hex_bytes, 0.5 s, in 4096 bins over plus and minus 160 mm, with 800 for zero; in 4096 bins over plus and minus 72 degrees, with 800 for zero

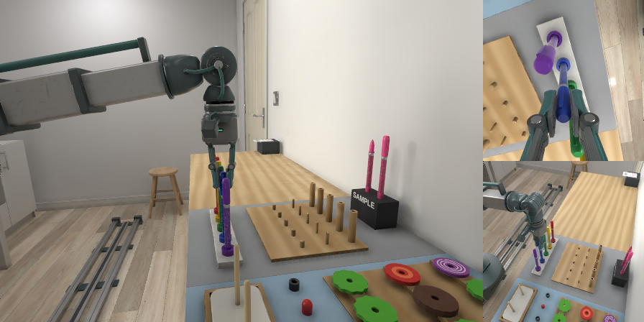R -43 167 551, 0 100 0, -100 0 9, 15. Base. Camera 1141, 0 22 98, 100 2 0

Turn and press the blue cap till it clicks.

80280272F800800800FEE800800800
